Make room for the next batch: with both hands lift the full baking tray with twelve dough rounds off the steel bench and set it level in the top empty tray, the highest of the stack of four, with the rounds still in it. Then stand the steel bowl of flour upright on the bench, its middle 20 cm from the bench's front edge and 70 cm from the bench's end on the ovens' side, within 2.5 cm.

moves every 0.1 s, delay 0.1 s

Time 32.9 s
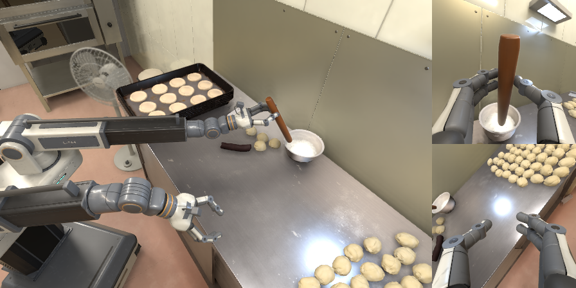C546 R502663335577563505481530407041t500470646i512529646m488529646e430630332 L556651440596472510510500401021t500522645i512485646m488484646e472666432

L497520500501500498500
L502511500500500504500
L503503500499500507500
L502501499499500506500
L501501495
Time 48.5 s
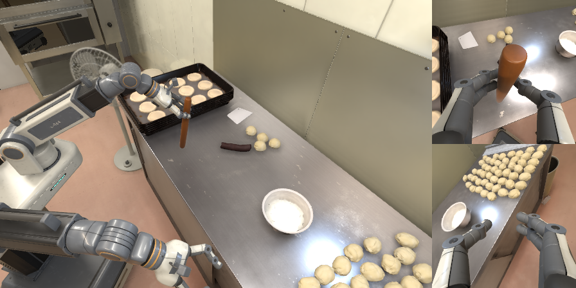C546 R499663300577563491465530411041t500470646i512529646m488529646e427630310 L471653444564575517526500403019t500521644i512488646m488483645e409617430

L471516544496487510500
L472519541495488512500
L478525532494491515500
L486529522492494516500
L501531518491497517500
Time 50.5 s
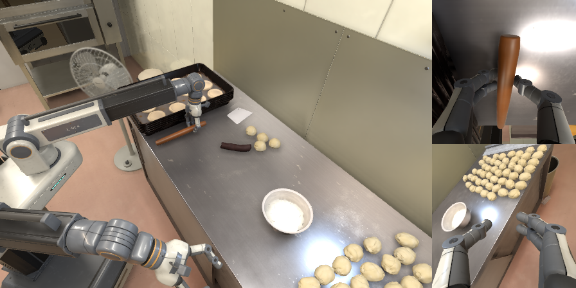C546 R499663300577563491465530411041t500470646i512529646m488529646e427630310 L473708481487599493548500412020t500522644i512485647m488484645e457649475

L499502500500500501500
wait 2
Li500508496m500514495
Lt500489497i500506498m500511497
Lt500496499i500502499m500504499
Lt500501500i500499500m500499500
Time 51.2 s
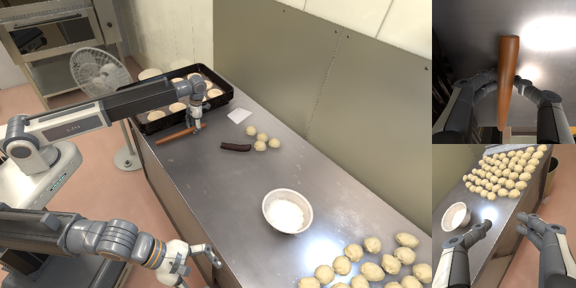C546 R499663300577563491465530411041t500470646i512529646m488529646e427630310 L473709481485599493548500412021t500522645i512485647m488483645e458650475

Lt500502500i500498500m500498500
Lt500503500i500497500m500497500
Lt500504500i500496500m500496500
Lt500508500i500487499m500492501
Lt500506500m500492501
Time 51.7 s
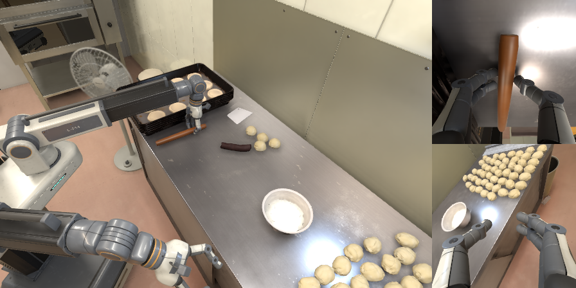C546 R499663300577563491465530411041t500470646i512529646m488529646e427630310 L473709481486599493548500412028t500526645i512482648m488480645e458650475

Lt500502500i500492499m500494501
hold
L499498500
L499492500m500499500
L498485499
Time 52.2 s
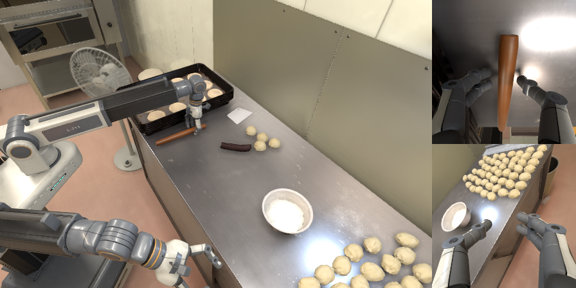C546 R499663300577563491464530411041t500470646i512529646m488529646e427630310 L473709481486599493548500412042t500531645i512471646m488472646e458649475

L497475498
L497467498
L497458496500501499500
L498452492501503499500
L503455482503508497500
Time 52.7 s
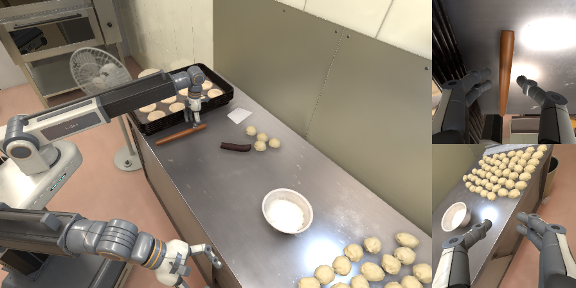C546 R499663300577563490464530411041t500470646i512529646m488529646e427630310 L472696480486599493548500412042t500530645i512471646m488472646e457638474

L509463473506513495500
L514476468507516493500
L516487467508517493500
L516495466508518493500
L516498466508518493500
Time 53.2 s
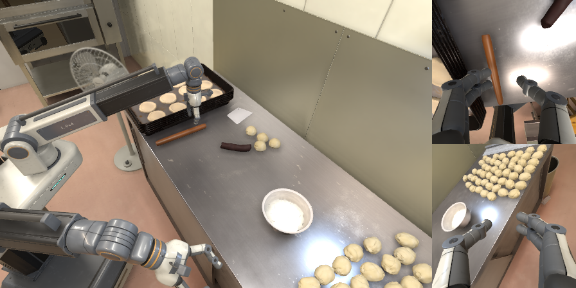C546 R499663300577563490464530411041t500470646i512529646m488529646e427630310 L478681466496600506525507403042t500530645i512471646m488472646e456625453

L516499467507517492500
L516499467507517492500
L516499467508517493500
L516499467508518493500
L516500467507518492500
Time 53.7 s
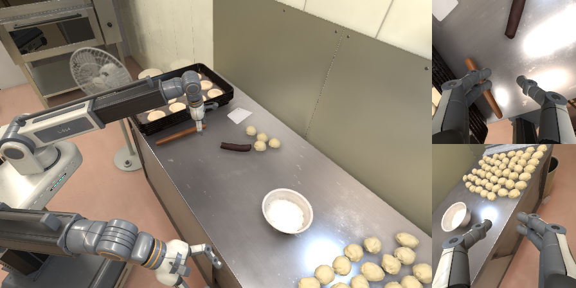C546 R499663300577563490464530411041t500470646i512529646m488529646e427630310 L488681449512598518496519402042t500530645i512471646m488472646e455627433

L516500467507517492500
L516500468507517493500
L516500468508517493500
L515500468508517492500
L515500467507518492500
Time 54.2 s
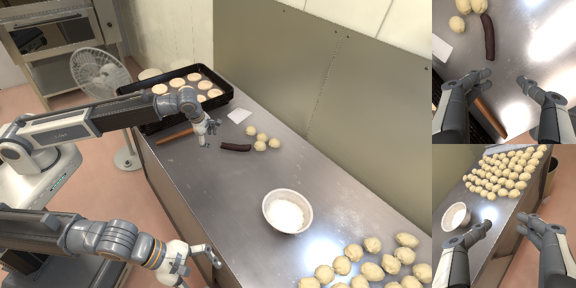C546 R499663300577563490464530411041t500470646i512529646m488529646e427630310 L497682432531592524469534411042t500530645i512471646m488472646e452631416

L516501468507518492500
L516501468508517493500
L516501468508517493500
L516501468507518492500
L516501469507518492500
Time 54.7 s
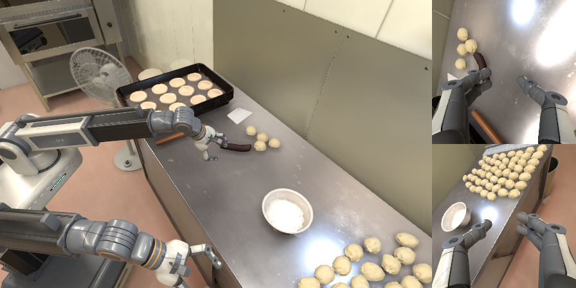C546 R499663300577563491464530411041t500470646i512529646m488529646e427630310 L506683416550584523449550429042t500530645i512471646m488472646e450636403

L516501469507517492500
L516501468508517493500
L516502469508518493500
L516502469507518492500
L516502469507517492500
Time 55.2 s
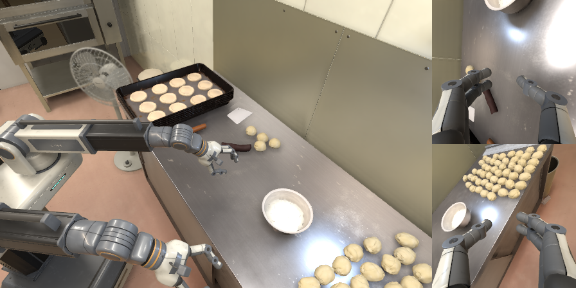C546 R499663300577563491464530411041t500470646i512529646m488529646e427630310 L515684399566574515438565455042t500530645i512471646m488472646e449642394

L516502469507517492500
L516502469508518493500
L516501470508518493500
L516502469507517493500
L516502470506516493500
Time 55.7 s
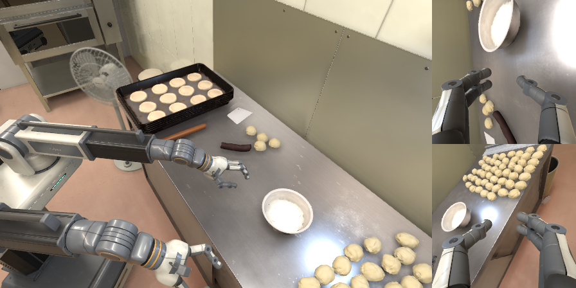C546 R499663300577563491465530411041t500470646i512529646m488529646e427630310 L524686383577563502438577484042t500530645i512471646m488472646e452649387

L515502473506515493500
L512501478506513494500
L509501482505511495500
L507499486503508496500
L505499490502506498500
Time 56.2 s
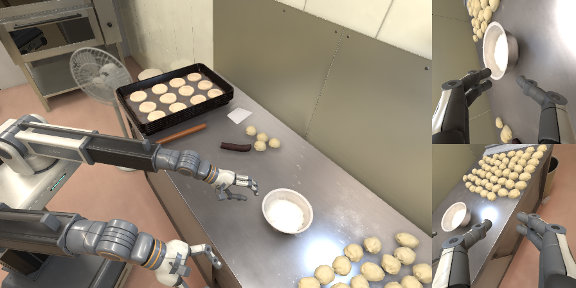C546 R499663300577563491465530411041t500470646i512529646m488529646e427630310 L531687370582556489445583506042t500530645i512471646m488472646e456653383

L502499495
hold
hold
L499498500500500499500
hold
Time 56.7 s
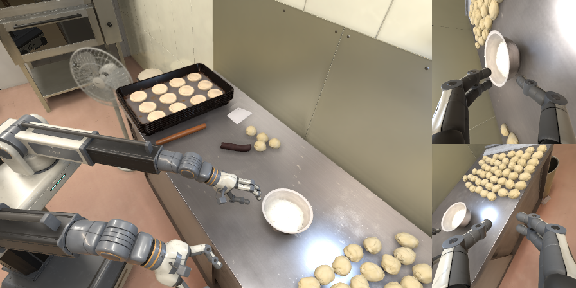C546 R499663300577563491465530411041t500470646i512529646m488529646e427630310 L532687368583555486446584509042t500530645i512471646m488472646e457654383

hold
L501502500t500497500i500503500m500502500
L504506499
L508511499
L511513498t500496500i500503500m500503500
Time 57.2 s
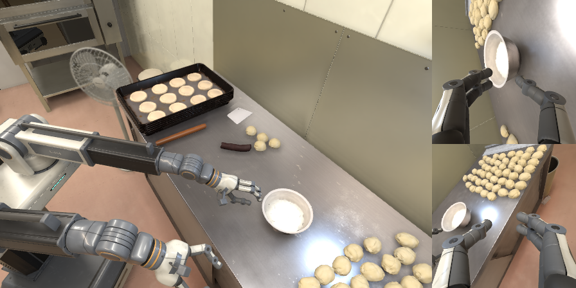C546 R499663300577563491465530411041t500470646i512529646m488529646e427630310 L534690368583554486446584509037t500528645i512473646m488473646e458656383

L514516498t500501500i500500501m500499500
L515518497t500501500i500499500m500500501
L515517498i500499500
L513513498
L509510499
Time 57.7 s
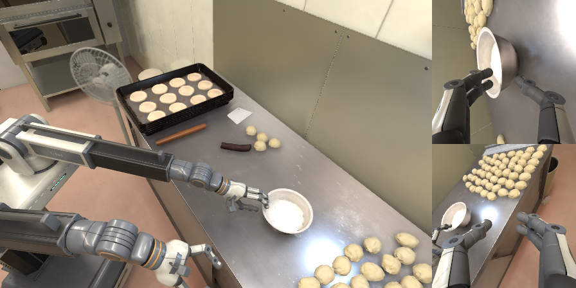C546 R499663300577563491465530411041t500470646i512529646m488529646e427630310 L541698367583554486446584509037t500528645i512473647m488473647e464663382

L506507499
L503503500
hold
L499498500
Lt500496501i500505500m500506500
hold
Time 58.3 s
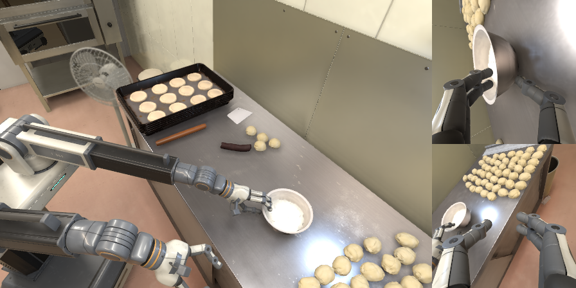C546 R499663300577563491465530411041t500470646i512529646m488529646e427630310 L543701366583554486447584509037t500528645i512473647m488474647e468666381

Lt500496500i500505500m500506499
Lt500494500i500505500m500506500
Lt500494500i500505500m500506500
Lt500495500i500505500m500505500
Lt500494500i500505500m500506500
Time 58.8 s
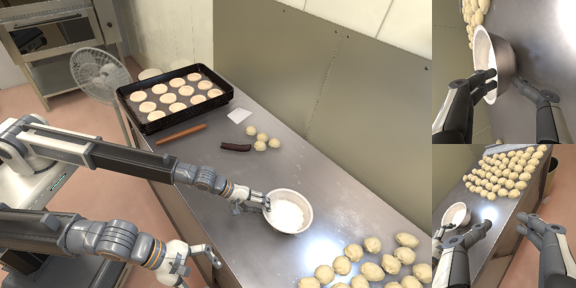C546 R499663300577563491465530411041t500470646i512529646m488529646e427630310 L543701366583554486446584509020t500520646i512481647m488483647e468666381

Lt500495500i500505500m500506500
Lt500495500i500505500m500506500
Lt500495500i500505500m500500499
Lt500495500i500503500
Lt500495498i500504498m500507498
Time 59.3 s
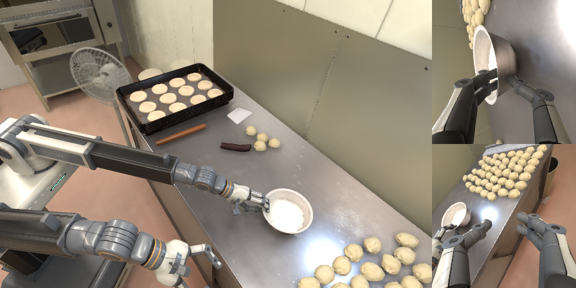C546 R499663300577563491465530411041t500470646i512529646m488529646e427630310 L543701366583554486446584509009t500513646i512487647m488487647e468666381

Lt500488494i500511495m500515495
Lt500480489i500518492m500521492
L498497500500500500500t500479488i500518492m500520491
L498493500500500501500t500479488m500519491
L497488500
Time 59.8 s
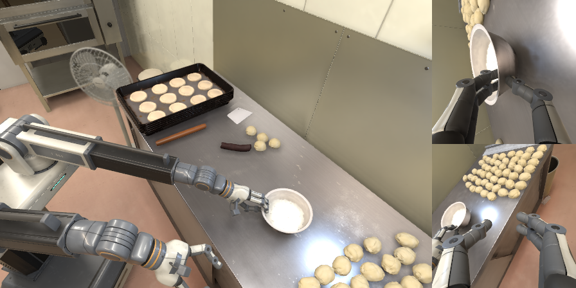C546 R499663300577563491464530411041t500470646i512529646m488529646e427630310 L543701366582555487446583509003t500510645i512490646m488490647e468666381

L495483501500500501500
L493480501500500502500t500480489
L492476501500500502500
L493475501500500501500
L493478501500500501500
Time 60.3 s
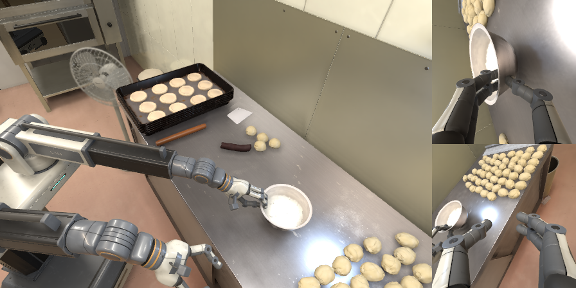C546 R499663300577563491465530411041t500470646i512529646m488529646e427630310 L540692367580559487442581509002t500510644i512490646m488490647e466655381

L494481501501500501500
L495485501501500501500
L497489500
L498494500
hold
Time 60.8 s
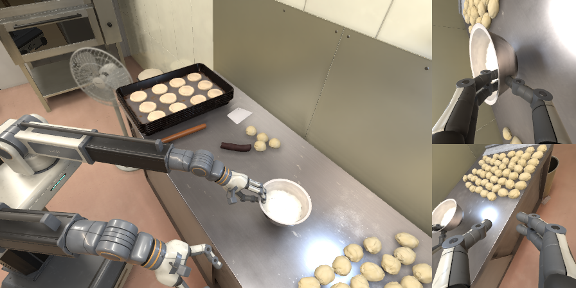C546 R499663300577563491465530411041t500470646i512529646m488529646e427630310 L539686367578561487440579510002t500510644i512490646m488490647e466650381

hold
L496497504499501499500
L492496509
L487495514499501499500
L483495518499501499500
L479494523499502499500
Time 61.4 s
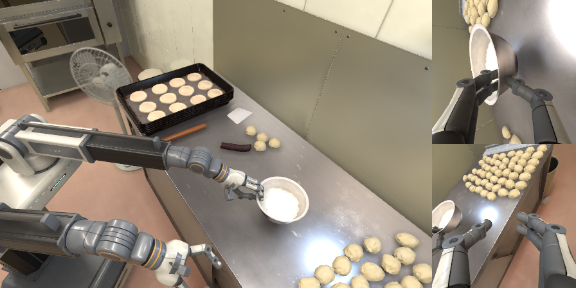C546 R499663300577563491465530411041t500470646i512529646m488529646e427630310 L535685371578561486440580510002t500510644i512490646m488490647e461649387

L476494528499503498500
L472494533500503498500
L468495536500503499500
L465497540499504499500
L463498542499504499500
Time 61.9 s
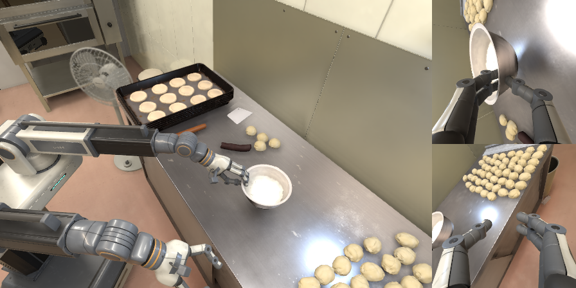C546 R499663300577563491465530411041t500470646i512529646m488529646e427630310 L522684387578560481441580513002t500510644i512490646m488490647e447649404

L462499543500504499500
L462499543500504499500
L462500544500504499500
L462501544500504499500
L462501543500504500500
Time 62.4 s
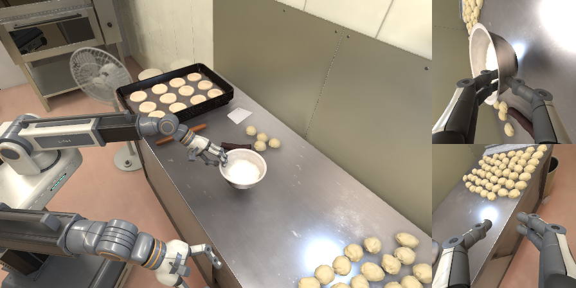C546 R499663300577563491465530411041t500470646i512529646m488529646e427630310 L505684407577559475443581516002t500510644i512490646m488490647e432650421

L463502542500504500500
L467506538500503499500
L472513532500503499500
L479519524
L485523516500501500500
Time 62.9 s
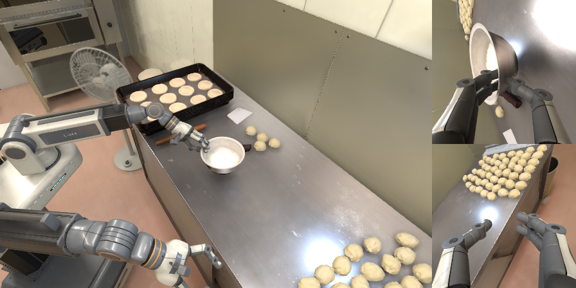C546 R499663300577563491465530411041t500470646i512529646m488529646e427630310 L487689428575559470444581520002t500510644i512490646m488490647e415655441

L491523509
L495520504
L498515501
L499509500
hold
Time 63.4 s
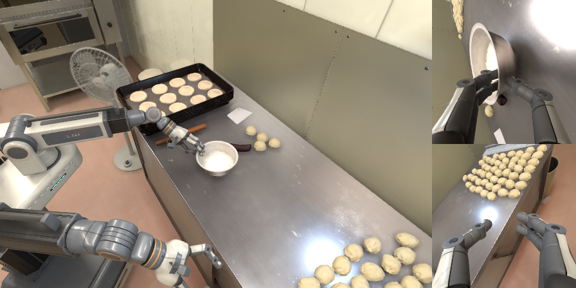C546 R499663300577563491465530411041t500470646i512529646m488529646e427630310 L484700432575559470444580520002t500510644i512490646m488490647e414662443

L499499500
hold
Lt500481490i500516492m500519490
L499498500500500500500t500485493i500512494m500515493
Lt500495498i500504498m500505498
Lt500501500i500499500m500499500
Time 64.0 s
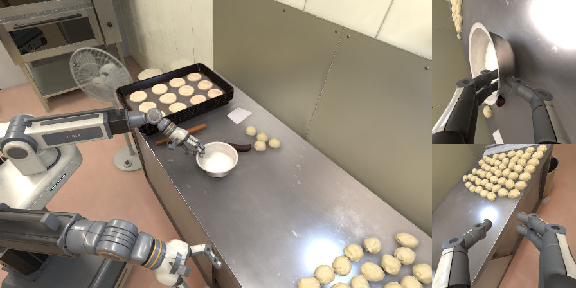C546 R499663300577563491465530411041t500470646i512529646m488529646e427630310 L484701432574560470444580520002t500510644i512490646m488490647e414663443

Lt500502500i500498500m500498500
Lt500503500i500497500m500497500
Lt500504500i500496500m500497500
Lt500514500i500488500m500486499
Lt500517500i500485500m500484499
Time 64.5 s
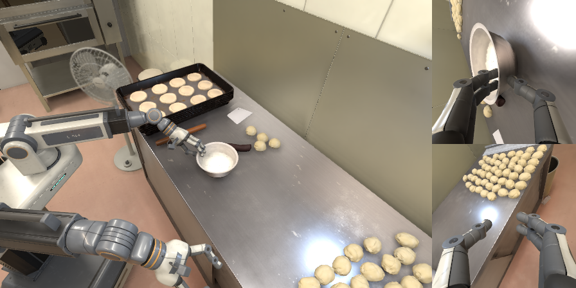C546 R499663300577563491465530411041t500470646i512529646m488529646e427630310 L484701432574560470444580520016t500517645i512483646m488484647e414663443

Lt500513501
Lm500494500
hold
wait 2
L496495501
L493491502
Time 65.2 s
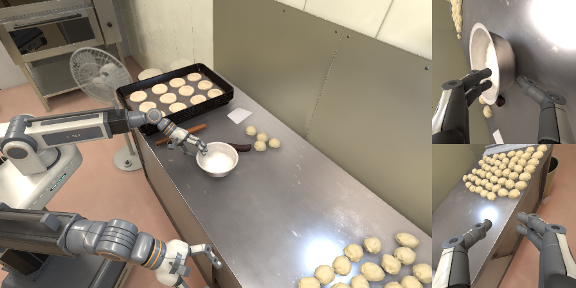C546 R499663300577563491465530411041t500470646i512529646m488529646e427630310 L484701432574560470444580520041t500530645i512471646m488471646e414663443

L490485503
L488481504
L484476506
L482473507
L481472507
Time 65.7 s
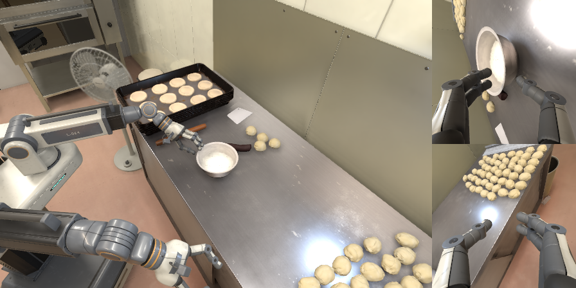C546 R499663300577563491465530411041t500470646i512529646m488529646e427630310 L479694434574560470444580520041t500530646i512471646m488471646e409657444

L481473507
L483476506
L486479505
L490484503
L493488502
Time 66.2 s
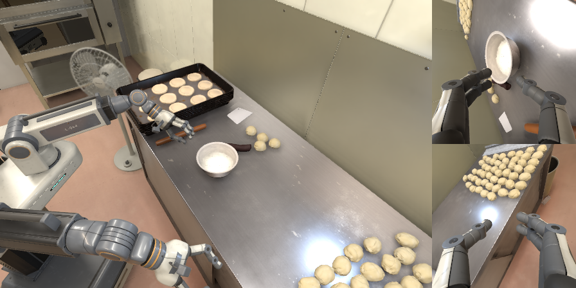C546 R499663300577563491465530411041t500470646i512529646m488529646e427630310 L470680437574560470444580520041t500530645i512471646m488471646e401647446

L496493501
hold
hold
hold
hold
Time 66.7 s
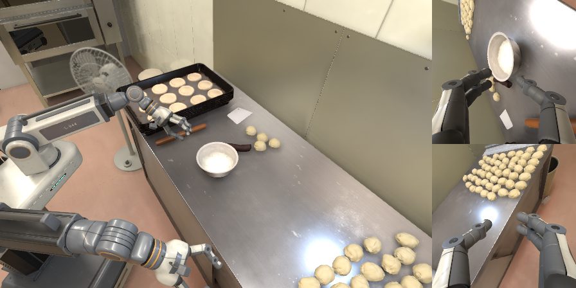C546 R499663300577563491465530411041t500470646i512529646m488529646e427630310 L469678438574560470444580520041t500530646i512471646m488471646e400645447

hold
hold
hold
hold
hold
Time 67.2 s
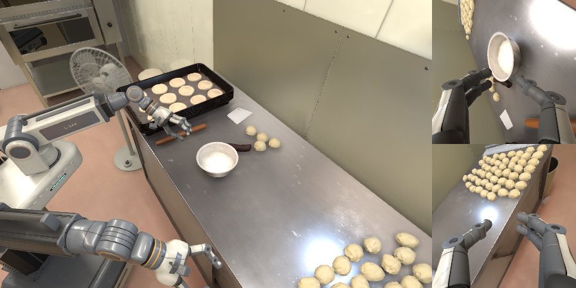C546 R499663300577563491465530411041t500470646i512529646m488529646e427630310 L469678438574560470444580520041t500530645i512471646m488471646e400646447

done
